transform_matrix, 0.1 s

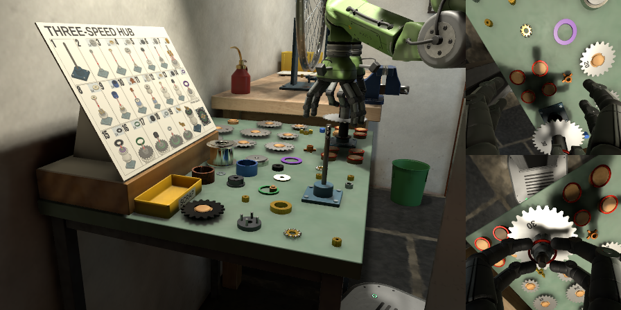R 258 1 908, 0 0 -100, 10 99 0, 22, tips 19 -21 129, 18 18 129, -18 16 129, -18 -18 129. L 221 142 911, 0 0 -100, 100 -3 0, 119, tips 19 68 147, 18 -68 147, -18 -68 147, -18 68 147. Base. Camera -244 1046 1111, 64 -71 -30, -74 -67 1
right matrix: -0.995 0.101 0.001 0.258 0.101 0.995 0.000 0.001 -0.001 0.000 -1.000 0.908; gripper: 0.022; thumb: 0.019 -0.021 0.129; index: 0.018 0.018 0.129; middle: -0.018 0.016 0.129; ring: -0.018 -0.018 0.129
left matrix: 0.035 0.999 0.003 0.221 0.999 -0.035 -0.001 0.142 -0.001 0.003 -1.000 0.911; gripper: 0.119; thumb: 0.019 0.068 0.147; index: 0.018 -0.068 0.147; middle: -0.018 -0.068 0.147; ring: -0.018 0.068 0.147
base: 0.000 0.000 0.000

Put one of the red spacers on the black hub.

right matrix: -0.995 0.101 0.002 0.258 0.101 0.995 0.000 0.001 -0.002 0.001 -1.000 0.901; gripper: 0.007; thumb: 0.019 -0.020 0.129; index: 0.018 0.014 0.128; middle: -0.018 0.014 0.128; ring: -0.018 -0.014 0.128
left gripper: 0.120; thumb: 0.018 0.068 0.147; index: 0.018 -0.068 0.146
